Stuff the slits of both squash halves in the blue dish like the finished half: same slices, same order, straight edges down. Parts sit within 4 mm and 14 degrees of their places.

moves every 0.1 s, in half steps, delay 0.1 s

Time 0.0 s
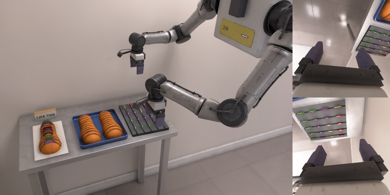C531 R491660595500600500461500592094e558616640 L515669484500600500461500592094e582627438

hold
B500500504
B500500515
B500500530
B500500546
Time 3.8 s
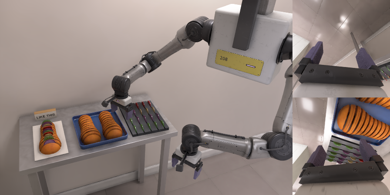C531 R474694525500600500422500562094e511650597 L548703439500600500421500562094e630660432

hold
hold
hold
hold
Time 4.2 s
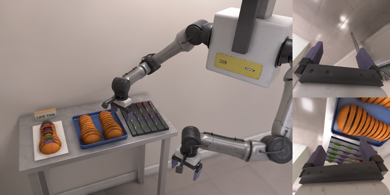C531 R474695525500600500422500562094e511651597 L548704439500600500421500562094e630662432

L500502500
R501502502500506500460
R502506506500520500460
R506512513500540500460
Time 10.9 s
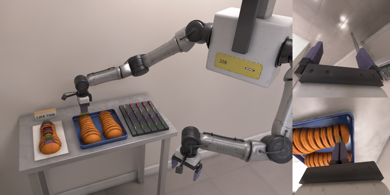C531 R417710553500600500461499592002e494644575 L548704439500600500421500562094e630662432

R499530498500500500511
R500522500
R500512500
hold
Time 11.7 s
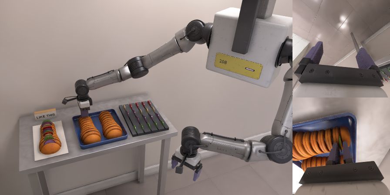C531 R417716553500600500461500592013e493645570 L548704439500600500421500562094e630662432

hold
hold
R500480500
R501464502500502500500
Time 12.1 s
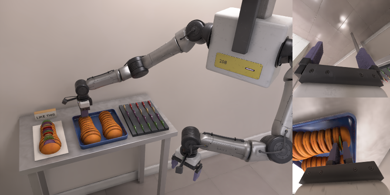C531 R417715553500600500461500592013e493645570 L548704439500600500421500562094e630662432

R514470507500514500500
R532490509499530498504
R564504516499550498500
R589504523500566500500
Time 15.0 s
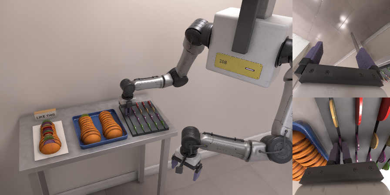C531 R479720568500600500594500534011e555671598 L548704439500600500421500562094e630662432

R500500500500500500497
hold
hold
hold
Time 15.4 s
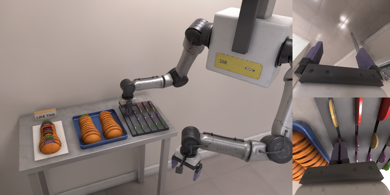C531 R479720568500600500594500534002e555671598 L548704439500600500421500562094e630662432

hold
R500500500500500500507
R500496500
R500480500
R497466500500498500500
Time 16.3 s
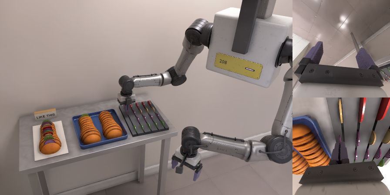C531 R476714567500600500590500544002e551669600 L548704439500600500421500562094e630662432

R396480466500426500500
R397480465500424500500
R400482465500424500500
R400482465500424500500
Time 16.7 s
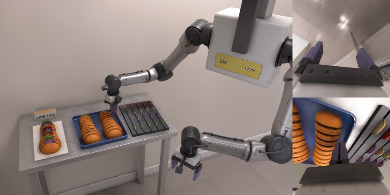C531 R456711561500600500557500582002e528662599 L548704439500600500421500562094e630662432

R399482464498424501500
R399482464498424501500
R399484464498424501500
R403486465500428500500
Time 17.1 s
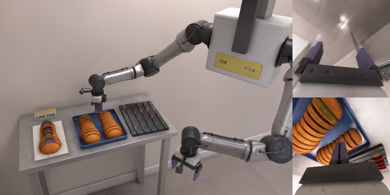C531 R435707553501600500506500600002e507652591 L548704439500600500421500562094e630662432

R427492474501440502500
R454498484500458503500
R482506495500478500500
R495508497500492500500
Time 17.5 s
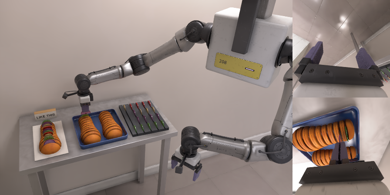C531 R419705548500600500465500594002e494644578 L548704439500600500421500562094e630662432

R500506497
R502504499
hold
hold
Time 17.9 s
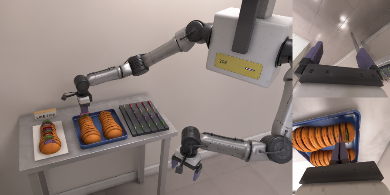C531 R419706548500600500461500592002e494644576 L548704439500600500421500562094e630662432

R500518500
R500536500
R503540500
R502530499500498500510
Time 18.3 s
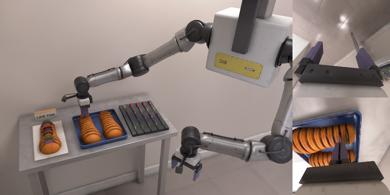C531 R419710548500600500461500592002e494645574 L548704439500600500421500562094e630662432

R500520500
R500512500
hold
hold
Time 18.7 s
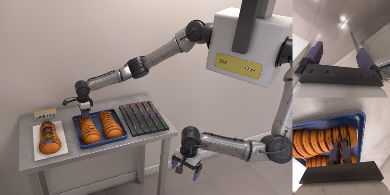C531 R419715548501600500461500592012e494645571 L548704439500600500421500562094e630662432

hold
hold
hold
hold
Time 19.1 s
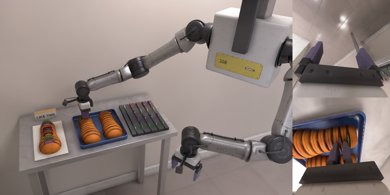C531 R419715548500600500461500592012e494645571 L548704439500600500421500562094e630662432

R500480500
R501464502500502500500
R511470509500514500500
R528492520500530500505
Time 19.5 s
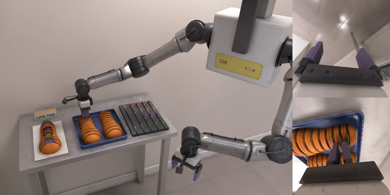C531 R419711548500600500461500592012e494645574 L548704439500600500421500562094e630662432

R556506539500550500500
R577506557500566500500
R589504568500574500500
R591504567500578500500
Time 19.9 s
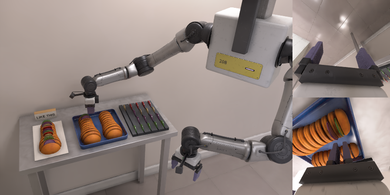C531 R429710555500600500493500600015e503649588 L548704439500600500421500562094e630662432

R592506566499578498500
R589506565499576498500
R591506567499576498500
R591506567502578499500
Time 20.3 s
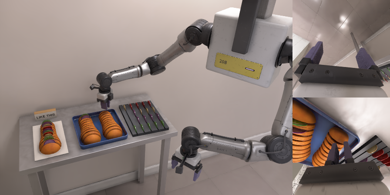C531 R450711571499600500552501585017e527657606 L548704439500600500421500562094e630662432

R591506567502578499500
R587506562500574500500
R566506548500560500500
R542504530500542500500
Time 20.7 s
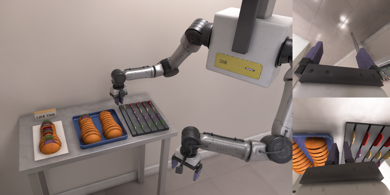C531 R469712584499600500589501546017e548662610 L548704439500600500421500562094e630662432

R516504512500522500500
R504506505
R500506500
hold
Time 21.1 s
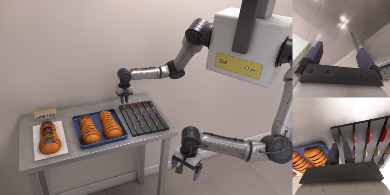C531 R472713587499600500594501533017e551663609 L548704439500600500421500562094e630662432

hold
hold
R500518497
R500534494499498498497
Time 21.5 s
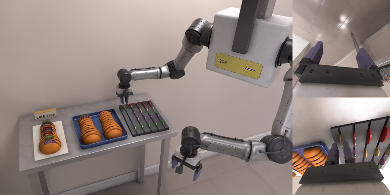C531 R472713587499600500594501534017e551663609 L548704439500600500421500562094e630662432

R502538493
R500528497500500500500
R500518500
R500508500500500500497
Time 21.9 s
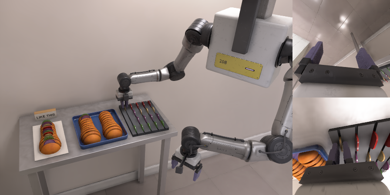C531 R472720586500600500594500534014e551665607 L548704439500600500421500562094e630662432

R500502500
R500500500500500500497
hold
R500500500500500500497
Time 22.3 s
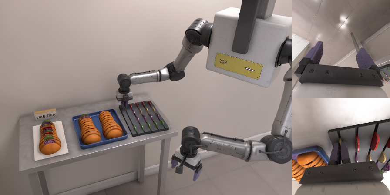C531 R472721586500600500594500534006e551665607 L548704439500600500421500562094e630662432

hold
hold
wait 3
R500496500
R500480500
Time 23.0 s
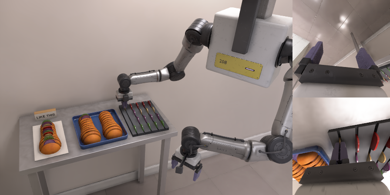C531 R472721586500600500594500534002e551665607 L548704439500600500421500562094e630662432

R499466498500498500500
R488468492500486500500
R473478478500470500500
R448482455500450500500
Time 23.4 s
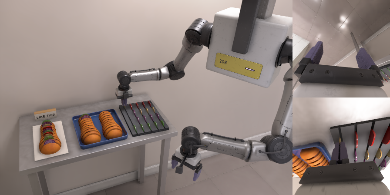C531 R471715585500600500592500540002e548663608 L548704439500600500421500562094e630662432

R425480438500434500500
R411478426500426500500
R410480425500424500500
R413482425500424500500
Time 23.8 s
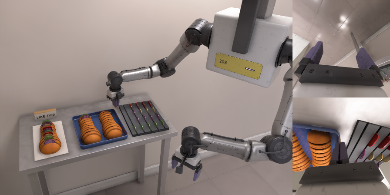C531 R458712574500600500568500573002e532659606 L548704439500600500421500562094e630662432

R414482426500424500500
R413482428498424501500
R413482428498424501500
R414484426500424500500
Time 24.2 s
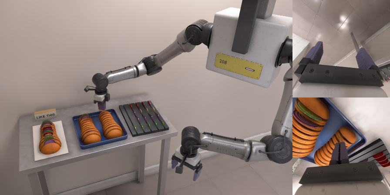C531 R439708558500600500520500598002e511652596 L548704439500600500421500562094e630662432

R417486429500426500500
R437490446498440501500
R460496466498458501500
R484506485500478500500
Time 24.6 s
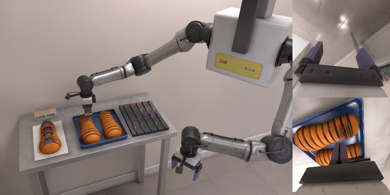C531 R423705545500600500470500596002e496645579 L548704439500600500421500562094e630662432

R495508494
hold
R501502502
hold
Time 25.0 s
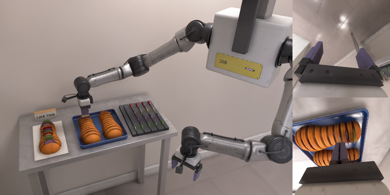C531 R421706543501600500461500592002e494644575 L548704439500600500421500562094e630662432

hold
R499518498
R497536500500498500500
R499540498
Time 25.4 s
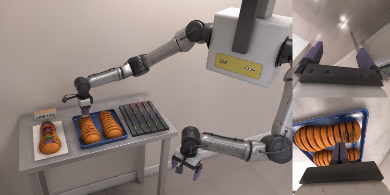C531 R421707543500600500461500592002e494645575 L548704439500600500421500562094e630662432

R499532498501500502511
R500520500
R500512500
hold
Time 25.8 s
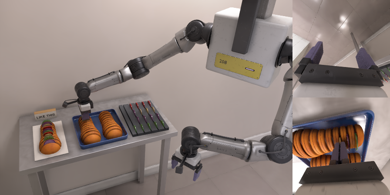C531 R420714543500600501461499592002e494646570 L548704439500600500421500562094e630662432

hold
hold
hold
hold
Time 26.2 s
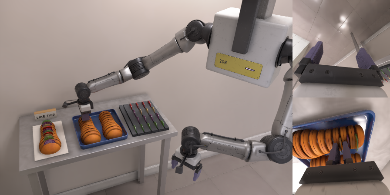C531 R420715543500600501461499592013e494646570 L548704439500600500421500562094e630662432

hold
hold
R500480500
R503464503500502500500
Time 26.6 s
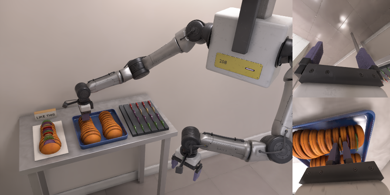C531 R420715543500600501461499592013e494646570 L548704439500600500421500562094e630662432

R513470512500514500500
R532490525499528498504
R564504545499548498500
R586506565500564500500
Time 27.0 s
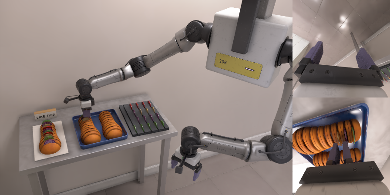C531 R423710545500600500470500595013e496647578 L548704439500600500421500562094e630662432

R598506579500572500500
R602506580500576500500
R605506581499578498500
R608506581499578498500
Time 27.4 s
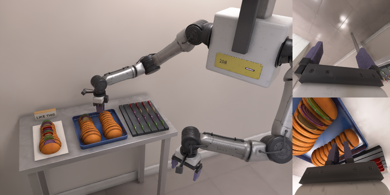C531 R445711562500600500526500597017e519653603 L548704439500600500421500562094e630662432

R607506582500576500500
R607506582500576500500
R605506581500578500500
R604506579499576498500
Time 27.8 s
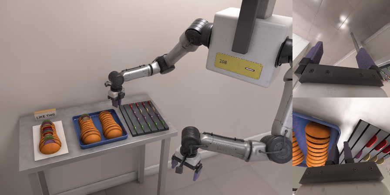C531 R467711578499600500572501569017e545658614 L548704439500600500421500562094e630662432

R581506562500562497500
R551506540502544499500
R522506516500524500500
R507508505
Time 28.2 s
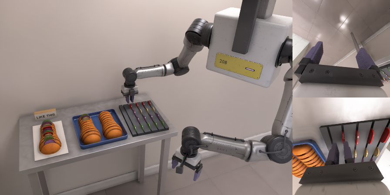C531 R482712590500600500594500535017e560661614 L548704439500600500421500562094e630662432

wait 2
R500500500
hold
R500502500
R502516499
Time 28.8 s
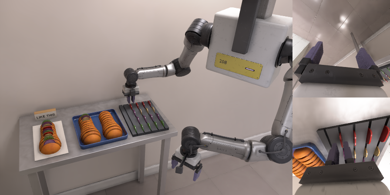C531 R482713590500600500594500534017e560661614 L548704439500600500421500562094e630662432

R502534496500500500497
R503538497
R500528497
R498516501
